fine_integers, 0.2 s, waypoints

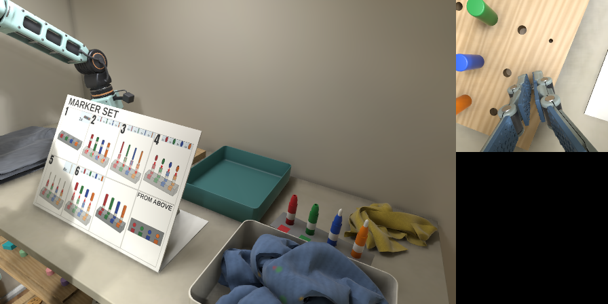R 598 207 61, 13 -20 -97, -85 -52 -1, 6. Base. Camera -10 -490 494, 80 41 -44, 49 -87 6
59790,20651,6118,26281,-14685,3275,614,0,0,0

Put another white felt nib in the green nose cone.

59730,20450,10144,26273,-14636,3213,703,-93,-86,2
